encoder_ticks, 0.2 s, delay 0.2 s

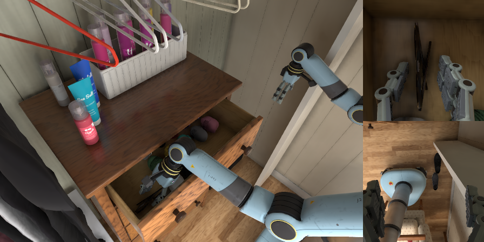R joints 29 0 86 0 -115 0, 516 -241 1099, 0 0 -100, 0 -100 0, 104. L joints 34 20 63 -12 -84 -102, 572 531 1074, 14 50 -86, 99 -7 12, 44. Torso joints 702. Camera 269 701 1837, 47 -48 -75, -70 -72 2
2384,2048,3023,2047,738,2048,104,2435,2274,2762,1916,1089,888,44,702

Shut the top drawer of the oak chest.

2383,2047,3024,2047,738,2048,104,2424,2288,2861,1940,1024,890,44,702
